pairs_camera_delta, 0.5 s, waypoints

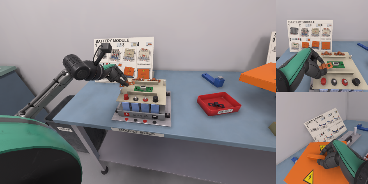R 592 -65 404, -31 8 95, 90 -31 32, 5, tips 15 32 125, 16 61 125, 6 45 63, -10 43 56, -22 42 51. L -55 -48 529, 65 52 55, 12 65 -75, 10, tips 16 -27 125, 16 -59 126, 6 -45 63, -10 -43 56, -22 -42 51. Base. Head 35 30. Camera 444, -8 -79 -60

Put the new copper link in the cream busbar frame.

R: position x=+0 y=+0 z=-1 rotation rx=+0.1 ry=+0.0 rz=+0.0 grip=-5 thumb thumb_x=+2 thumb_y=+12 thumb_z=-3 index index_x=+2 index_y=-12 index_z=-4 middle middle_x=+0 middle_y=+0 middle_z=+0 ring ring_x=+0 ring_y=-1 ring_z=+0 little little_x=+1 little_y=-1 little_z=+0 | L: position x=+59 y=+43 z=-27 rotation rx=+0.8 ry=+8.6 rz=+15.2 grip=-10 thumb thumb_x=+1 thumb_y=-13 thumb_z=-3 index index_x=+2 index_y=+13 index_z=-4 middle middle_x=+0 middle_y=+0 middle_z=+0 ring ring_x=+0 ring_y=+0 ring_z=+1 little little_x=+0 little_y=+0 little_z=+0 | base forward=+0 left=+0 turn_left=+0.0
